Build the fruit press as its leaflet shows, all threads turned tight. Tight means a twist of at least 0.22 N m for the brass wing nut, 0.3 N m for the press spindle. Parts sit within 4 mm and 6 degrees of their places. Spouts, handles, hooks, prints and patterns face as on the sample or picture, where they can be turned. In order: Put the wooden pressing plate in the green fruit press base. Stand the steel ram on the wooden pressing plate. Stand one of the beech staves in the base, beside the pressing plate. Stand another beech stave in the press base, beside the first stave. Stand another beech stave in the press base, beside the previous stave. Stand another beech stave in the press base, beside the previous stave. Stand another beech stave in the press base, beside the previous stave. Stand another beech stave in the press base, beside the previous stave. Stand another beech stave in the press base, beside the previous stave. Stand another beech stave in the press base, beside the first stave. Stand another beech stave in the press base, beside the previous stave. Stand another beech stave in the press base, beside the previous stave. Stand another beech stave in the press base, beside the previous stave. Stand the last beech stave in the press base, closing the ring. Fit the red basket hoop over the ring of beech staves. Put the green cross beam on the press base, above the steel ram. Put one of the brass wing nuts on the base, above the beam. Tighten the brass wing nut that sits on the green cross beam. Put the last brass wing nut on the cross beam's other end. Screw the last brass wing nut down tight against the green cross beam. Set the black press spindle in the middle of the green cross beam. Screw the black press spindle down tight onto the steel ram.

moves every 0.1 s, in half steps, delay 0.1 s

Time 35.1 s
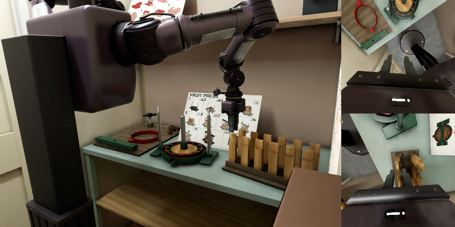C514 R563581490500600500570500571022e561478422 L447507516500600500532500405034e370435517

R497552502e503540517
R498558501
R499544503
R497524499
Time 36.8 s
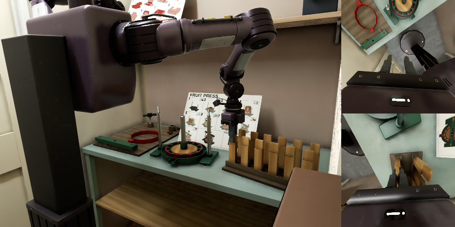C514 R563588490500600500570500571008e561483423 L447507516500600500532500405034e370435517

R493424516500498500500
R487436548501490502500e489470539
R480454580502480503500
R474472597505472504500
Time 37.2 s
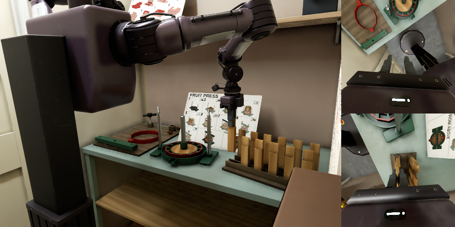C514 R561574498499600501566500575008e559477430 L447507515500600500531500405034e370435517

R468482598505470504500
R460484594505470504500
R452484587505468504500
R439492578503468505500
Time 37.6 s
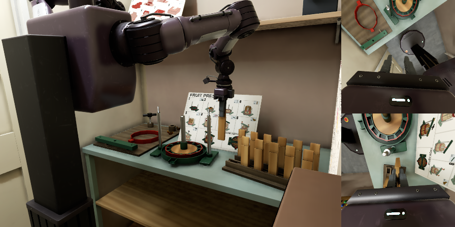C514 R554570519494600503548500588008e552477448 L447507516500600500532500405034e369435517

R428498571504468507500e450502576
R422506565504468507500
R420514562503470505500
R418522558501470506500
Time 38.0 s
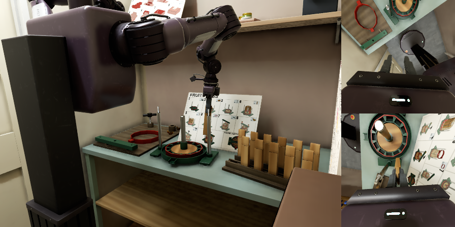C514 R538570535489599503525500597008e541478463 L447507516500600500531500405034e369435517

R418526554501468506500
R419530551501470506500
R425532547501472506500
R448534531500480504500
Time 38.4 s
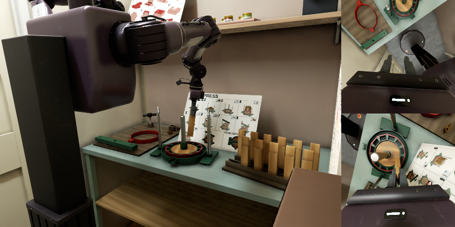C514 R520577548483599500502500600008e526485476 L447507516500600500532500405034e369435517

R473532514501490502500
R490520503
hold
hold
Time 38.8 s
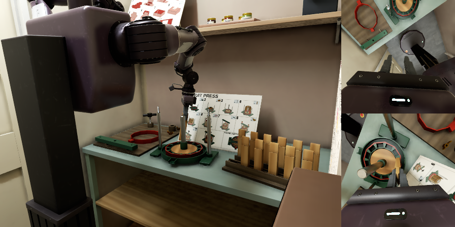C514 R515583552482598499494500600008e521489479 L446507516500600500532500405034e369435517

hold
hold
hold
R500498493
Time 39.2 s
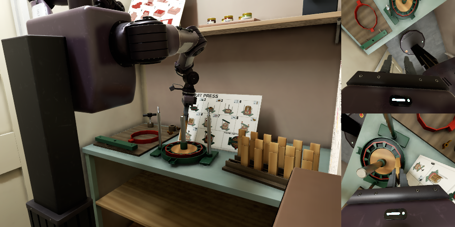C514 R515583552482598499495500600008e521489479 L446507516500600500531500405034e369435517

R501498490
hold
hold
hold
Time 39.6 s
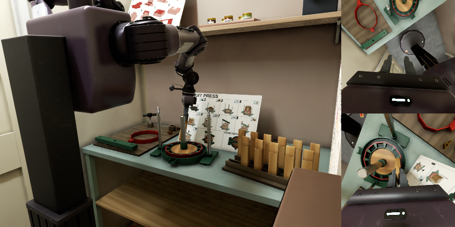C514 R515583551482598499495500600008e522488479 L446507516500600500532500405034e369435517

hold
R500512496
R500522496
R503518498
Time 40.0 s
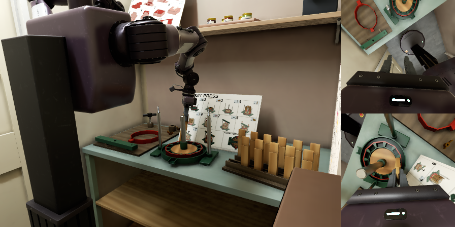C514 R515585551482598499495500600008e521490479 L446507516500600500532500405034e369435517

R507504503
R494502501502500487500
R479504496502500473500
R475508494502502473500
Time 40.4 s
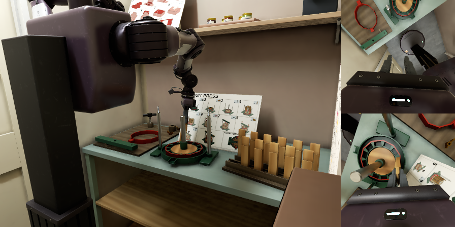C514 R513587552491600499495500600008e518490481 L446507516500600500532500405034e369435517

R480514493503500482500
R487520494
R494520494500500500500
R497512495
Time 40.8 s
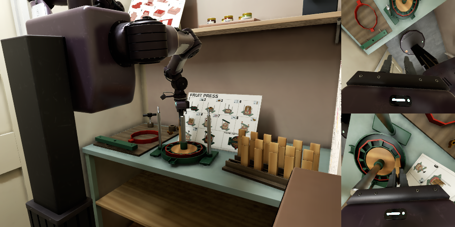C514 R511591552500600500495500600008e516491481 L446507516500600500531500405034e370435517

hold
hold
hold
R497504495499500503512
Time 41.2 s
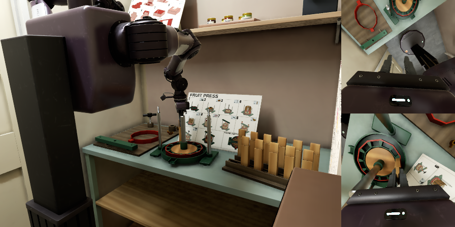C514 R511591552500600500495500600008e516491482 L446507516500600500531500405034e370435517

hold
hold
hold
hold
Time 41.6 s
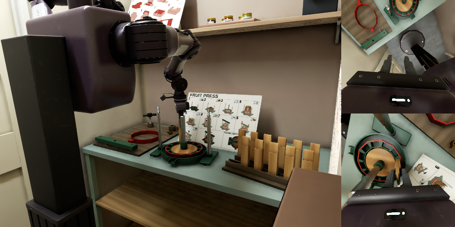C514 R510592551500600500495500600020e516492482 L446507516500600500532500405034e369435517

hold
hold
hold
R501468495
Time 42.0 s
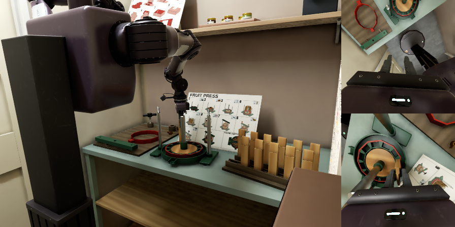C514 R510591551499600500495500600020e516492482 L446507516500600500532500405034e369435517

R503438493
R510424489e515448491
R521428481500504500500
R549442466500514500500
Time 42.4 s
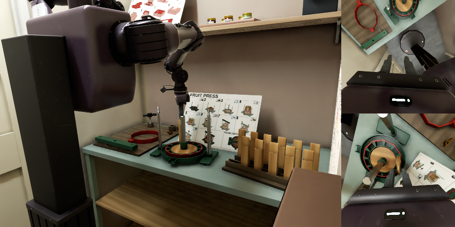C514 R512577550500600501496499600020e521481479 L446507516500600500532500405034e369434517

R574462451500524500500
R587478446500530500500
R587490443498530501500
R586494444500530500500
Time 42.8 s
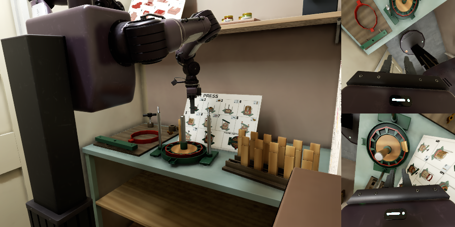C514 R530571539499600500517500599020e536477468 L447507516500600500531500405034e369434517

R585498443500530500500e547496453
R583504441500530500500
R582508439500528500500
R580510436500528500500
